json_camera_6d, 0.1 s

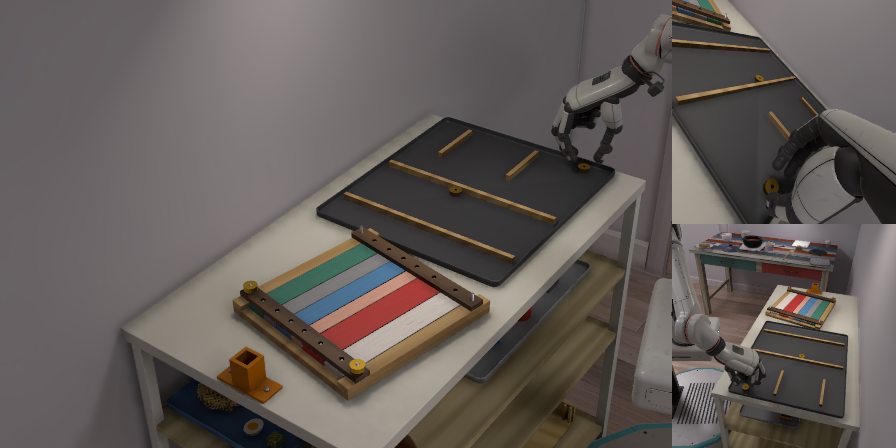R 526 -150 2137, 4 83 55, -96 -12 26, 32, tips 21 40 177, 34 93 178, 9 93 178, -14 57 94, -31 55 84. Base. Camera 1132, -4 -83 -55
{"arm": {"position": [0.526, -0.150, 2.137], "rotation": [-0.284, 0.537, -0.794, -0.958, -0.124, 0.258], "gripper": 0.032, "thumb": [0.021, 0.040, 0.177], "index": [0.034, 0.093, 0.178], "middle": [0.009, 0.093, 0.178], "ring": [-0.014, 0.057, 0.094], "little": [-0.031, 0.055, 0.084]}, "base": [0.000, 0.000, 0.000]}

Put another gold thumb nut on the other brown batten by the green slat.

{"arm": {"position": [0.525, -0.149, 2.137], "rotation": [-0.284, 0.538, -0.794, -0.958, -0.125, 0.259], "gripper": 0.032, "thumb": [0.021, 0.040, 0.177], "index": [0.034, 0.093, 0.178], "middle": [0.009, 0.093, 0.178], "ring": [-0.014, 0.057, 0.094], "little": [-0.030, 0.055, 0.085]}, "base": [0.000, 0.000, 0.000]}
